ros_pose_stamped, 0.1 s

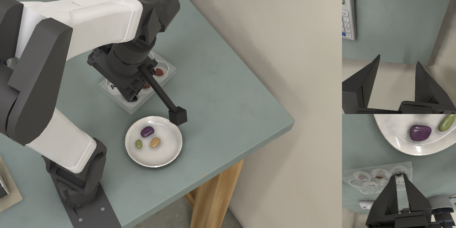R 217 -179 19, -13 33 -93, -91 -40 -1, 18. L 306 293 157, -4 -4 -100, 3 100 -4, 75. Camera 46 -632 780, 25 44 -87, 88 -47 2
right_pose: {position: {x: 0.2175, y: -0.1793, z: 0.0188}, orientation: {x: -0.825, y: 0.536, z: 0.148, w: 0.103}}
right_gripper: {position: 0.0177}
left_pose: {position: {x: 0.3063, y: 0.2926, z: 0.1574}, orientation: {x: -0.016, y: -0.999, z: 0.020, w: 0.021}}
left_gripper: {position: 0.0750}

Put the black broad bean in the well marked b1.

right_pose: {position: {x: 0.2164, y: -0.1799, z: 0.0189}, orientation: {x: -0.824, y: 0.537, z: 0.149, w: 0.100}}
left_pose: {position: {x: 0.3064, y: 0.2925, z: 0.1574}, orientation: {x: -0.016, y: -0.999, z: 0.020, w: 0.021}}
